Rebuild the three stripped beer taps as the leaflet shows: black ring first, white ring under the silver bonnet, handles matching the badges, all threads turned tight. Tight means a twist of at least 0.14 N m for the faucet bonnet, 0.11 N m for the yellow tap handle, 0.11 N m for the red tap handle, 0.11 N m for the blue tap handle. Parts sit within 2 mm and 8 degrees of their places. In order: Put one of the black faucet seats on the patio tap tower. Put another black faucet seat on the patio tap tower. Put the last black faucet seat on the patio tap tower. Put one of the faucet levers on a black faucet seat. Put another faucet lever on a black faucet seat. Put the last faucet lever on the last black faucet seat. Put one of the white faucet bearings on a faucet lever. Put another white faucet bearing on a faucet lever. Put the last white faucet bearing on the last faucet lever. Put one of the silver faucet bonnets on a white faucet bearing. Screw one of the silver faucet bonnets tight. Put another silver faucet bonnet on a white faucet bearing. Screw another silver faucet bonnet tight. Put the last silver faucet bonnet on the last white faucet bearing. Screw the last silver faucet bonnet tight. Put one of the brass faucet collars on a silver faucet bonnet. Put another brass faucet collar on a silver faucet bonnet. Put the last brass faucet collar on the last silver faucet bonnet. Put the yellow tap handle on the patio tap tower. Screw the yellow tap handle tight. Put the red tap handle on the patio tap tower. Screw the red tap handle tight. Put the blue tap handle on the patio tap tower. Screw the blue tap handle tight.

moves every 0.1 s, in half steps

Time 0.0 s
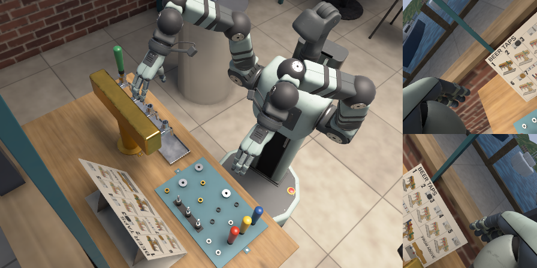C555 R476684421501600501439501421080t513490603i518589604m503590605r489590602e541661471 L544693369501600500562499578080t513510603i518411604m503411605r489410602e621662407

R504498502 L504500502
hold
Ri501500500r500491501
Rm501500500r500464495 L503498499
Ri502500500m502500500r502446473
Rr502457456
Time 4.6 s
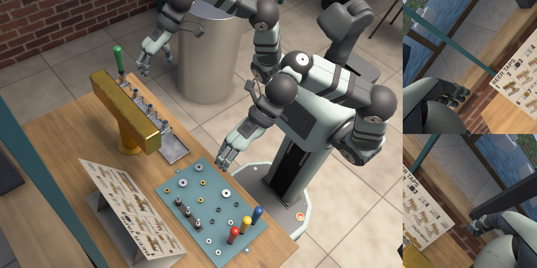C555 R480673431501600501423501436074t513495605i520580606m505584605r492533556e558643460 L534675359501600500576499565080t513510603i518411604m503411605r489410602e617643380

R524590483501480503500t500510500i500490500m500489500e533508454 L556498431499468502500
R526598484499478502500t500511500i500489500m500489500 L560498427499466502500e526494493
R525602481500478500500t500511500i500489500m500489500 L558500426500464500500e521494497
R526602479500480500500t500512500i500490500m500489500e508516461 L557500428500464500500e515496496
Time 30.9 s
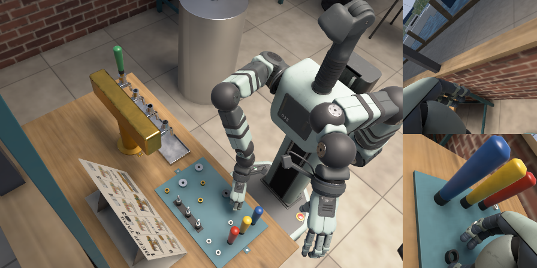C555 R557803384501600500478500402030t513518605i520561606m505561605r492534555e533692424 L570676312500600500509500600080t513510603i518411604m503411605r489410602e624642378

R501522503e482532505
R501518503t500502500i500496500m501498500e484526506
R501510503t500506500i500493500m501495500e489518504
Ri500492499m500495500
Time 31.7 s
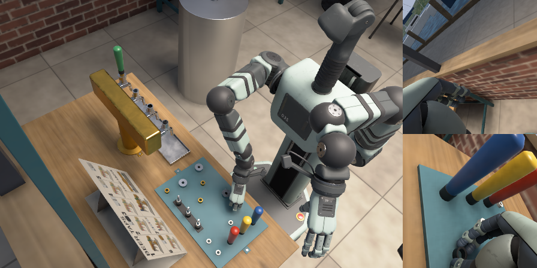C555 R557807384501600500478500402013t513525605i520550606m505551606r492534555e530698425 L570676312500600500509500600080t513510603i518411604m503411605r489410602e624642378

Rt500500499i500500499m500494500
Rt500504499i499497499m500498499
R501498503t501509498i499495499m500498498r500500498
R501486503t501508498i499496499m500500498
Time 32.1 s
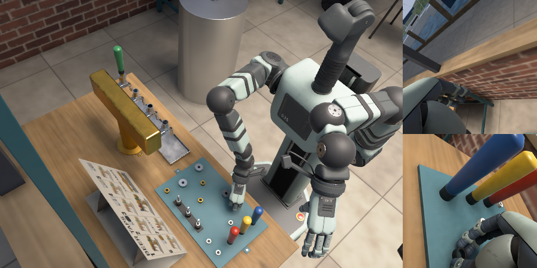C555 R557807384501600500478500402012t513525605i520549606m506550606r492534554e530698425 L570676312500600500509500600080t513510603i518411604m503411605r489410602e624642378

R498470504500502500500m500499499r500500497
R487446514500506500500t500506499m500498499
R472428526500510500500t500504499m499496499r500501498
R456424541500516500500
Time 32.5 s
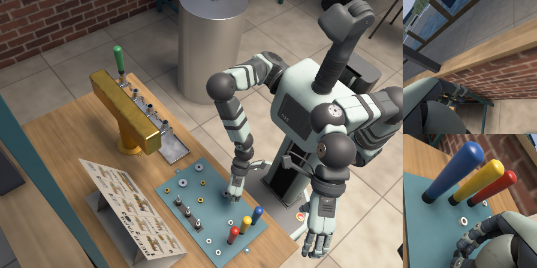C555 R552794388501600500472500404011t513526605i520548605m505551605r492535552e530687430 L570676312500600500509500600080t513510603i518411604m503411605r489410602e624642378

R441430553500522500500
R436432558500524500500
R435432560500524500500
R436434558500524500500
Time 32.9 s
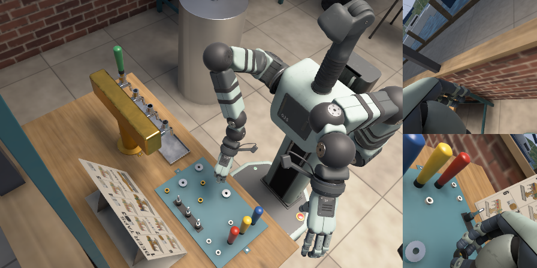C555 R539779401501600499456500410011t513525604i520547605m505550605r492535551e526672446 L570676312500600500509500600080t513510603i518411604m503411605r489410602e624642378

R436434558500526500500
R436434558502526501500t500506499r500500499
R436434558502524501500e506456607
R434434557500524500500
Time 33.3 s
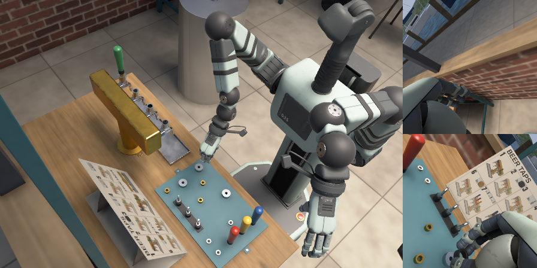C555 R525765413501600499440500420010t513526605i520547605m505550606r492535550e527660468 L570676312500600500509500600080t513510603i518411604m503411605r489410602e624642378

R434436559500524500500
R433440561502524501500
R432442562502524501500
R429446563502526501500
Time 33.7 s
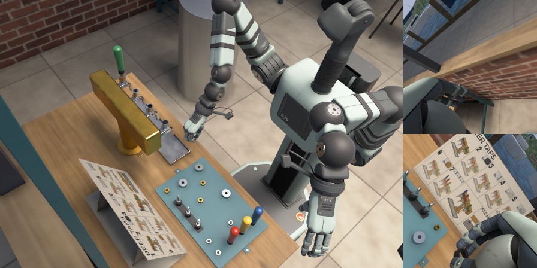C555 R509752427502600499426501432010t513526605i520547605m505550606r492535550e532655492 L570675312500600500509500600080t513510603i518411604m503411605r489410602e624642378

R427450563499526502500
R426454564499526502500t499506498
R426456566502524501500i500498500e498538577
R424460565502524501500r500500499e469576587
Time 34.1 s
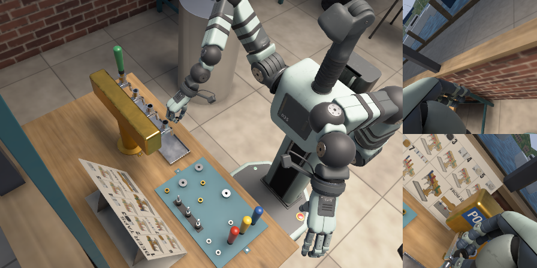C555 R493742441501600499415501447010t512526604i520548605m505550606r492535550e535659510 L570675312500600500509500600080t513510603i518411604m503411605r489410602e624642378

R422466569502526501500e463588576
R421470571502526501500e474576554
R424474570502524501500e483556534
R424474570501524503500e487544523
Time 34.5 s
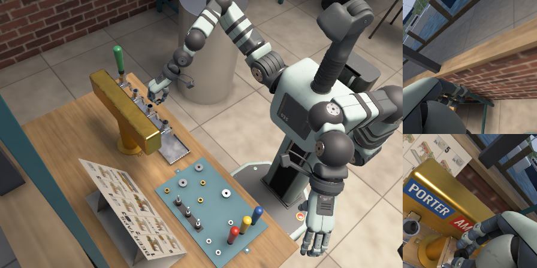C555 R475737457502600499407501464010t512526604i520547606m505550606r492535549e530676523 L569675312500600500509500600080t513510603i518411604m503411605r489410602e624642378

R425474568501524503500e485540513
R424476570502524501500e485528504
R422480569502524501500e489510495
R427490563501522503500
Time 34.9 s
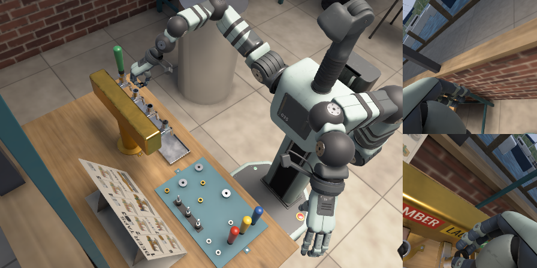C555 R458733472501600499402501482009t512526604i520546605m505551606r492535549e527682525 L569675312500600500509500600080t513510603i518411604m503411605r489410602e624642378

R441502553501520503500
R466512533502512501500
R489520514502506501500
R499514502
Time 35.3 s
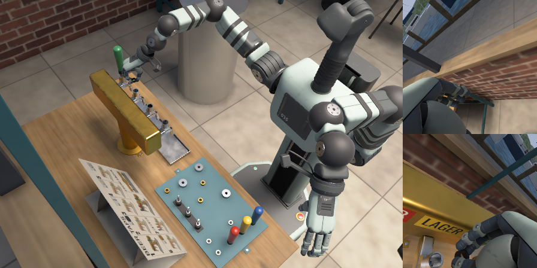C555 R451736479501600500400501490009t512527604i520546605m505551606r492535549e526683524 L569675312500600500509500600080t513510603i518411604m503411605r489410602e624642378

hold
hold
hold
hold
